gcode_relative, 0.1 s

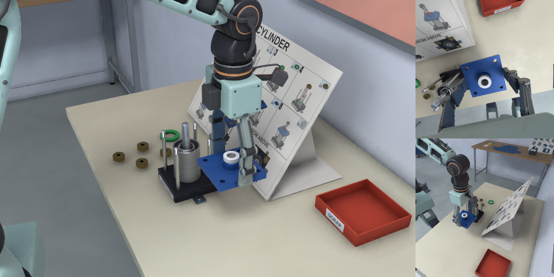R 455 171 938, 0 0 -100, 22 -97 0, 95. Base. Camera 256 -566 1474, 17 83 -54, 98 -21 -1

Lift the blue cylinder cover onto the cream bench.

G91 G1 X2.3 Y-4.6 Z-22.8 A0.0 B0.0 C0.0 S85.8
